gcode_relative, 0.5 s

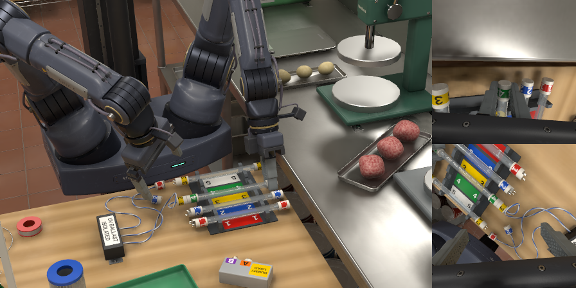R 447 -61 121, -21 30 -93, 54 -76 -36, 110. L 460 183 27, 33 -4 -94, 94 -10 34, 17. Camera 1649 -396 949, -80 30 -52, 38 92 -4

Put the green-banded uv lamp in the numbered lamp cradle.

T2 G91 G1 X-0.7 Y0.0 Z-2.8 A0.3 B0.1 C0.0 S29.4
